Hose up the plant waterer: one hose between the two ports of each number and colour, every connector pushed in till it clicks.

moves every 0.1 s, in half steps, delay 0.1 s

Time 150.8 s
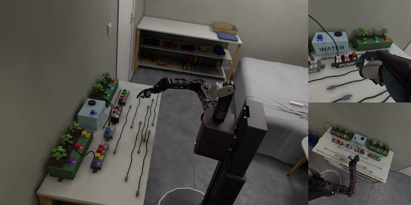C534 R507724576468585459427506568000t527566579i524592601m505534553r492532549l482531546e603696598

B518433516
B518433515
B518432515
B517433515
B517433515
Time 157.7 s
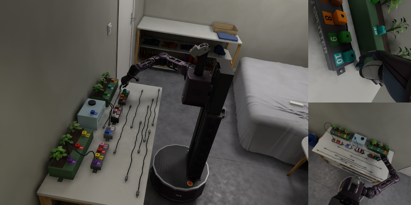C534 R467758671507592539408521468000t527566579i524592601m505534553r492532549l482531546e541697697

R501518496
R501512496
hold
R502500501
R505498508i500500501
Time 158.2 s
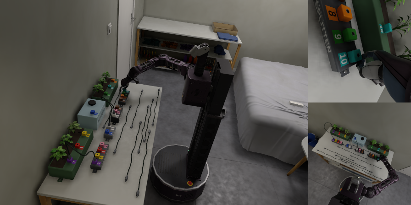C534 R467762671507592539408521468000t527566579i524592601m505534553r492532549l482531546e540699696

R505500519
R507500526i499499501
R508500529
R508500529i500499500
R507500531i500499500
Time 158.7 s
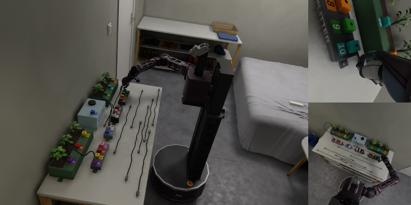C534 R469762676507592538408520468000t527566579i524593602m505534553r492532549l482531546e543699699

R509498533
R509498533
R508500535
R508500535
R508498535e515492512
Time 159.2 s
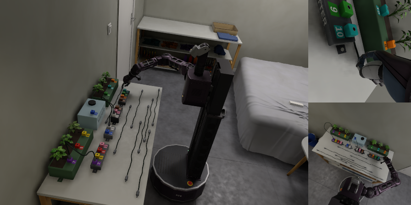C534 R470762684507592538408520468000t527566579i524592602m505534553r492532549l482531546e547699702

R508498535
R508498535
R509500538
R510500536
R510500536
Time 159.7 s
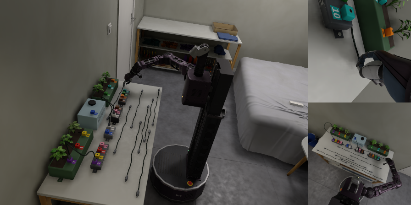C534 R472762695507592539408520468000t527566579i524592602m505534553r492532549l482531546e551698705

R509498538i501499501
R507498537
R507494522
R503486508i501500500
R501462498i500501500
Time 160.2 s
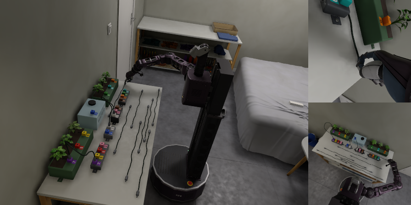C534 R474761703507592538408521468000t527566579i525592603m505534553r492532549l482531546e555698707

R499440497i499500499
R501426498
R503426499i499500499e506470507
R501438496i500501500e504472501
R501454496
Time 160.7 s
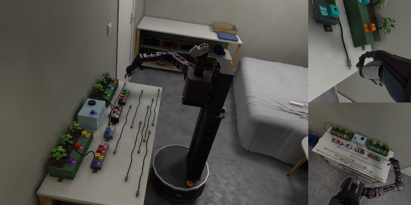C534 R474746703507592539408521468000t527566579i524592602m505534553r492532549l482531546e556693708

R501476498
hold
R501498498
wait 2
Rt500499502i499499500
Rt499487514i496499501m500500502
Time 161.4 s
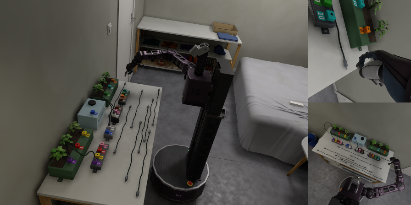C534 R474742703507592539408521468000t527566579i524593602m505534553r492532549l482531546e556691708

Rt495463525i493498501m500501504r500500501l500501501
Rt490440524i491497502m501501506r500501503l500501502
Rt487437512i492497501m501501505r500502505
Rt489454501m500502505l500501503
Rt493475496r500501504
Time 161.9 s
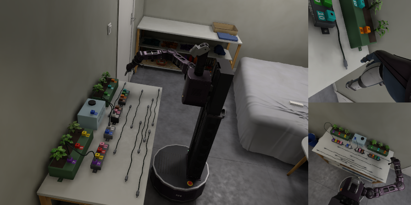C534 R474742703507592539408521468036t519514607i515590604m505535559r492532552l482532548e556691708

Rl501501502
hold
hold
hold
R499494487t500508501i499490499
R497488473t500512497i500483491
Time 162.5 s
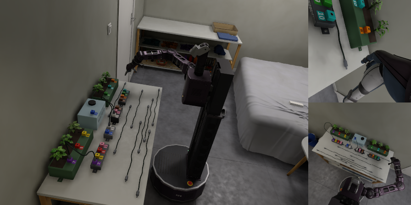C534 R474742703507592539408521468061t512489603i513589604m505536562r492533556l482533550e556691708

R506480457499502502500t500512495i500484489
R521472450499506502500t500512488i501489488
R542460446497512503500t500511489i501490494
R560450444496518505500t501512492i501490498
R560454450496518505500t501511496i501495500
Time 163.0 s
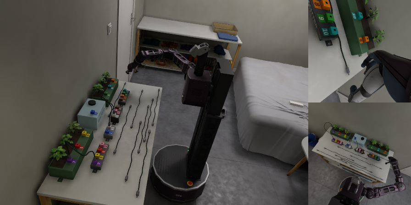C534 R479735691508593537405518473029t513509593i513566592m505536562r492533556l482533550e557689709

R545466462496514505500t501509498i501495500
R523482479t500504499i500496500
R509494493i500496500
Ri500498500
Rt500502500
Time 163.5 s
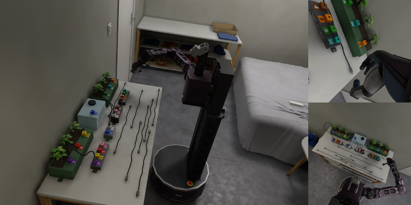C534 R487729685508594534403515481016t513518590i514558592m505536562r492533556l482533550e562687711

Rt500501500i500498499r500500499
Rt501503500i500500499 B500504500
Rt501505499i501494498l500500499 B499516500
Rt501501500i500501500l500499500 B497533499
B496547499
B496553499
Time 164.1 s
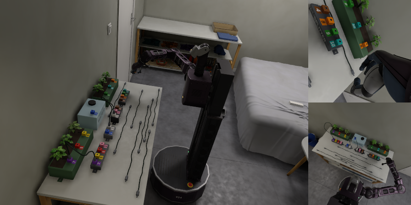C534 R487730680508594534403515480010t514523590i515555590m505536562r492533555l482533550e562687705

B496553499
Rl500501500 B497545499
B498531499
hold
hold
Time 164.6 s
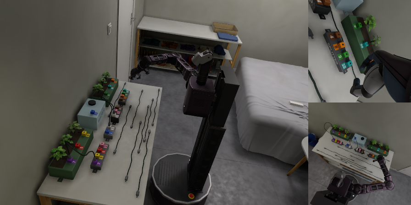C534 R487729655508593535403515481014t514521590i514558591m505536562r492533555l482533550e562687681

hold
hold
hold
hold
hold
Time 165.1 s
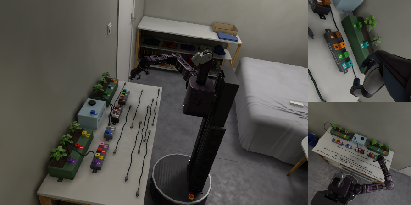C534 R487729655508594534403515481014t514521590i514558591m505536562r492533555l482533550e562687681

hold
R492506521499506502500
R483514545498514506500
R469522574495520507500
R463528591495524509500
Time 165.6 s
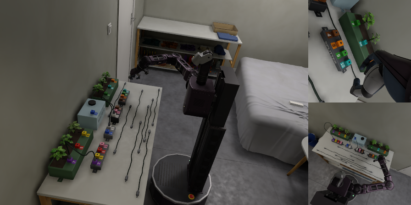C534 R485731659508594533402514485014t514521590i514558591m505536562r492533555l482533550e563688681

R459532600496528511500
R460532603498530512500
R460532604498528512500
R457534601498526512500
R455546590498524510500e459518480
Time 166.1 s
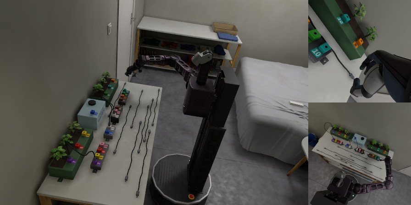C534 R475739684508596527400506507014t514521590i514558591m505536562r492533555l482533550e561692680

R453558572501520509500e449522472
R459562540
R467560509
R477546493501500503500
R486532492
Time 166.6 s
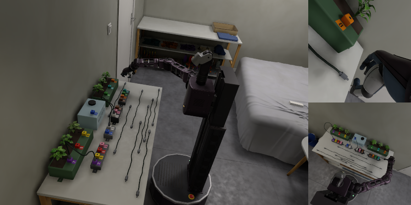C534 R464753699506597525402501521014t514521590i514558591m505536562r492533555l482533550e550698674

R493514495
R500504496
hold
hold
hold
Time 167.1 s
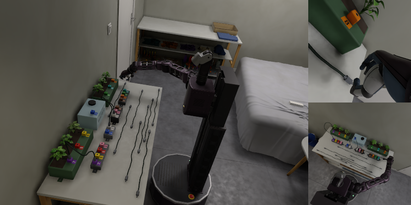C534 R462757698505597526402500521014t514521590i514558591m505536562r492533555l482533550e548700672

R502518507500494500500
R503538514500490500500
R504550517500488500500r500500501
R505548510502492501500
R503538503502496501500
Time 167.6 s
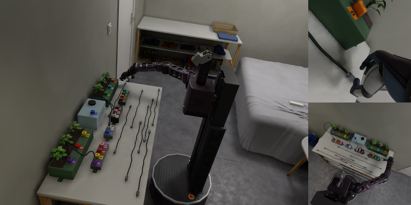C534 R463764701504597526401500515014t514521590i514558591m505536562r492533555l482533550e547704671

R503526499
R501512498
hold
Ri500500501
hold
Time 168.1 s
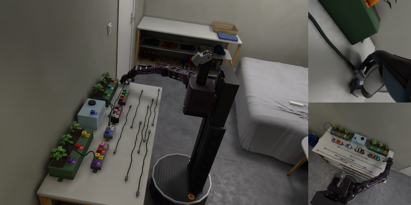C534 R463770701503596526401500514014t514521590i514558591m505536562r492533556l482533550e545708669

hold
Rt500505500i500496500
hold
Ri500495500
Ri500496501
Rt500501500i500496501
Rt500497500i501496500
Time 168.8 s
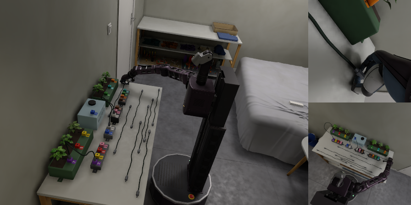C534 R463770701503596526401500514006t515526590i515553591m505536562r492533556l482533550e545708669

Ri501495500
Rt500501499i500499499r500500499
Rt500505498i500497498m501500499r500500498l500500498
Rt501509497i501495497m501500497r500500497
R508488497500502500500i501494497l501500498
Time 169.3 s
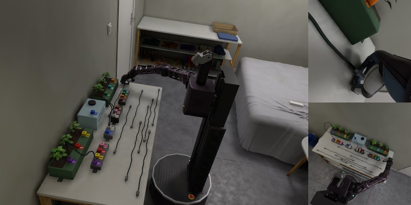C534 R463770702504596526401500514005t514525590i515550590m505536561r492533555l482533549e545708669

R519470496500508500500t501505499i501495499m500500497r500500497l501500498
R530462499500514500500t500502500i500498500m500500497
R539472498500520500500i500498500r500500498l500500498
R542488497500522500500t500504498i501497498m500500497r500500498l500500498e533480526
R542498497500522500500t500505497i501496498r500500498
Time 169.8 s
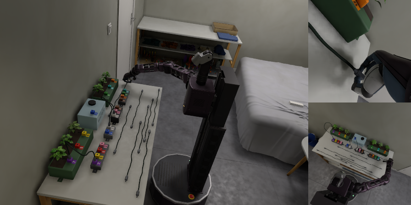C534 R469764701506596526403500524005t515526591i515549591m506536557r492533551l482533546e552703674

R542500497500522500500t500506497i501495498m500500498r500500498l500500498
R544500498500522500500t500506497m500501498r500501498
R541504499500520500500t500505498l500501498
R537516499500518500500t501506498i501495498
R529522498498514499500t500505498m500501499r499501499
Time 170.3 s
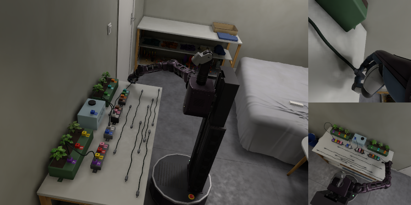C534 R478765701510596525408500540004t515526590i516549591m506537554r492534549l482533544e560701679

R516524498t500503499i500498500l500501499
R505516498t500502499r499501500l500501500
Rm500499501r500501500
Ri500498499l500500501
R501500498t500505499i500496499r500501501
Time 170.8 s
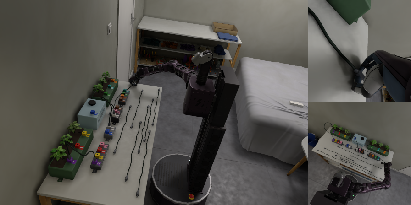C534 R482770701512597523411500546005t515526590i515549591m506538553r491535548l482535543e561703680

hold
hold
Rt501505498i501496498m500500501
Rt500502499i500498499
Rt500500499i500499500m500500499
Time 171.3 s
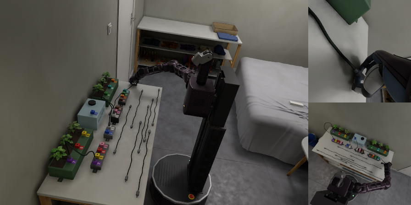C534 R482770701512597523411500546004t514526591i515549591m506537554r491536549l482535544e561703679

Rt500498500i500502500m500500499
Rt500496500i500505500
Rt500493501i499509500m500500502r500499501l500500501
Rt500494500i499509500m500500505r500500502l501498502
Ri498508500r500499505l500499502
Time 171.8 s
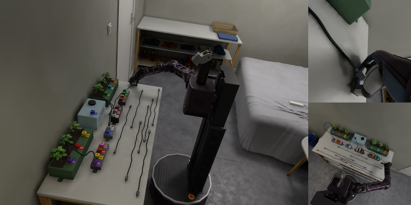C534 R482770701512597523411500546012t514521591i515555591m506537554r491535549l481535544e561703679

Ri499506501m500500505r500499504l501498503
R499486497505500498500t500501500i500503501m500500505r500499505l500499505
R498462495510500495500t500504499i501497499m500500503r500499502l501499503
R497452490516500493500t500507498i501492498m500500499r500500499l500501500
R497460490519500490500t500507498i501491497l501500498
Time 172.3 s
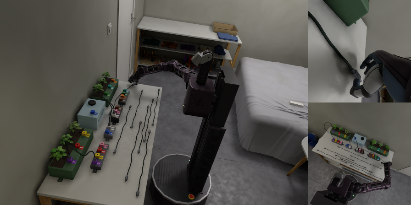C534 R482765701514595527411500546015t514521590i514559591m506537562r492534555l482532549e561702680

R496474488525500486500t500500501i500500501m500500501r500500501l500500501
R494480487530500484500t500497502i499503502r500500502
R493482484534500483500e460494480
R494480483535500481500t500498500
R493482484532500483500
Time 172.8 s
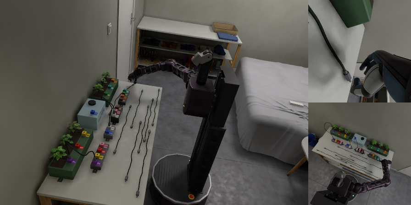C534 R481759699525583549411500546013t514522591i514557592m506537562r492534555l482533550e555700677

R496486488527500487500
R498490493518500492500
hold
hold
hold
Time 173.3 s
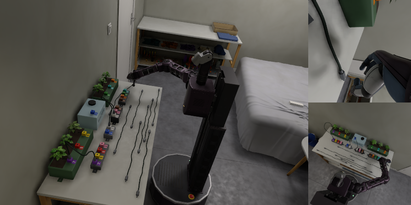C534 R480756698532572562411500546013t514521590i514557592m506537562r492534555l482533550e549700673

R501520503500506500500
R502542505500510500500
R500554504500510500500
R500552504502506501500
R500540500
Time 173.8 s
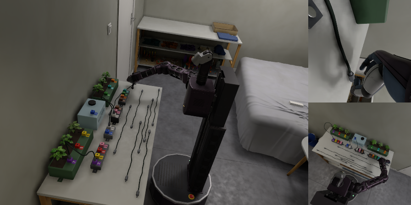C534 R480764699536572560414500551013t514521590i514557592m506537562r492534555l482533550e547703671

R503524499
R501512498
hold
hold
Rt501505500i501495500
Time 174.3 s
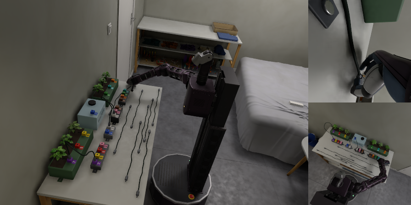C534 R480769699536571560414499551013t514521590i514557591m506537562r492534555l482533550e545707669

hold
hold
Ri501495500
Ri500495500
Rt500501500
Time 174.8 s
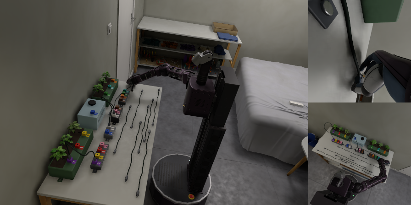C534 R480769699535572560414499551006t514526590i515553591m506537562r492534555l482533550e545707669

Rt500496500i501495500
Ri501495500
hold
Ri500495500
Ri500495500
hold
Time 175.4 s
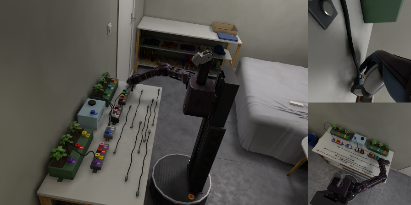C534 R480769699535572560414499551007t514523590i516547591m506537562r492534555l482533550e545707669

Ri500499500
Rt501507498i501495497m500500499r500500499l500500499
Rt501514495i502489493m500500497r500500497l501500498
Rt502517493i503486491
Rt502515493m500500497l501501498
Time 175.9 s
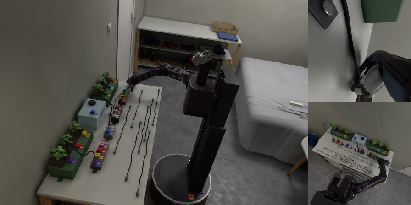C534 R480769699535572560414499551001t515526589i516544590m506537561r492534555l482533549e545707669

Rt502514494i503487492m500500497r500500498l501500498
R503498499t502514493r500500498
R503484499i503486491m500500497r500500498l500500498
R503466499498500499500t502515492r500500498l500500498
R503450499492502505500t501512495i502489493m500500498r500500498
